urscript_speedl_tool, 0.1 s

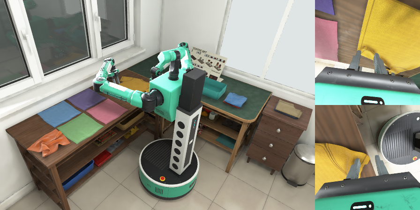R 33 1178 1814, 0 100 0, 70 0 -71, 40. L -314 1090 1771, 30 94 -17, 49 0 87, 35. Base. Camera 1963, 3 60 80, 100 -5 0

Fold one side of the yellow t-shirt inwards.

speedl(in_tool([0.000, 0.002, 0.011, 0.00, 0.00, 0.00]), a=5) # right
rq_move(162) # right
speedl(in_tool([0.000, 0.000, 0.000, 0.00, 0.00, 0.00]), a=5) # left
rq_move(174) # left
set_base([0.000, 0.000, 0.00])
